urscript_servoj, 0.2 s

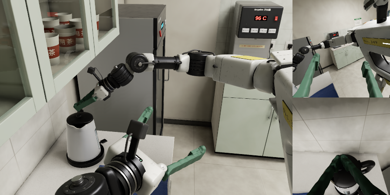R joints 98 45 -74 72 -42 -18 -89, 849 -373 279, 79 16 -59, 21 -98 1, 0. L joints 81 43 -33 107 -60 55 -131, 411 106 511, -42 -91 -7, -84 41 -36, 124. Torso joints 544. Camera 391 569 831, 14 -88 -45, -99 -16 -1
servoj([1.7047, 0.7831, -1.2918, 1.2593, -0.7243, -0.3092, -1.5597]) # right
rq_move(255) # right
servoj([1.4178, 0.7548, -0.5846, 1.8735, -1.0414, 0.9679, -2.2822]) # left
rq_move(0) # left
set_torso([0.544])

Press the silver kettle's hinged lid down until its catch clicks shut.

servoj([1.6803, 0.7798, -1.2957, 1.2830, -0.7026, -0.3292, -1.5530]) # right
